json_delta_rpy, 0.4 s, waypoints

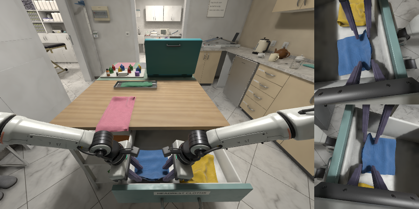R 416 -40 718, 10 35 -93, 99 0 11, 36. L 416 80 717, 10 -35 -93, -99 -1 -10, 36. Base. Head 0 34. Camera 159 0 1258, 83 0 -56, 0 -100 0

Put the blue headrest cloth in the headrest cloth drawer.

{"right": {"position": {"x": -7.0, "y": -9.1, "z": 39.2}, "rotation": {"roll": 0.0, "pitch": 0.2, "yaw": 0.0}}, "left": {"position": {"x": -7.1, "y": 8.8, "z": 39.4}}, "base": {"forward": 0.2, "left": 0.0, "turn_left": 0.0}, "head": {"pan": 0.0, "tilt": 0.1}}
